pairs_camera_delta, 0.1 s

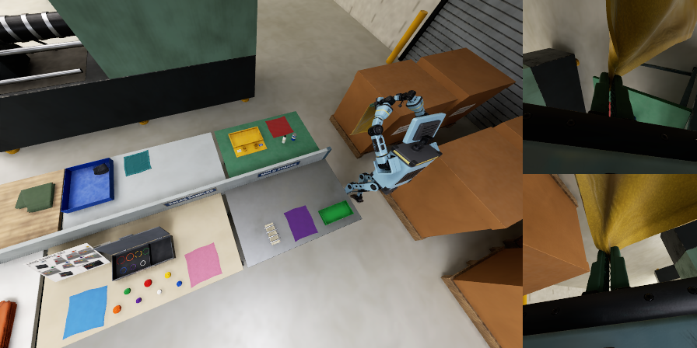R 1390 -800 1889, -27 -17 95, -96 12 -25, 4. L 1157 -724 1839, -25 -17 95, -1 98 18, 5. Base. Camera 1829, 6 -44 -90

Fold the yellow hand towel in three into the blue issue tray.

R: position x=+0 y=+0 z=+0 grip=+2 | L: position x=+0 y=+0 z=+0 rotation rx=+0.0 ry=+0.0 rz=-0.1 grip=+2 | base forward=+56 left=+1 turn_left=+0.1
